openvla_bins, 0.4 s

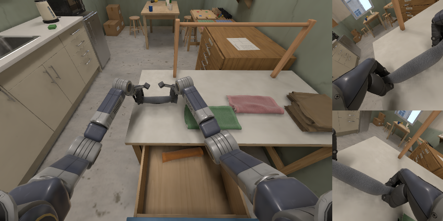R 35 -75 822, -16 63 76, 0 -77 64, 8, tips 13 28 124, 22 51 126, 3 50 127, -13 48 123, -28 88 110. L -149 -68 815, 16 63 76, 0 77 -64, 6, tips 15 -29 125, 22 -51 126, 3 -49 126, -13 -48 122, -28 -48 109. Base. Head 0 48. Camera 1414, 0 -67 -75

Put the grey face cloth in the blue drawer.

128 129 125 128 128 128 0 128 128 128 128 128 128 128 128 128 128 128 128 128 128 128 128 129 126 128 128 128 0 128 124 124 128 130 126 128 129 127 128 128 128 128 128 128 128 128 128 128 128
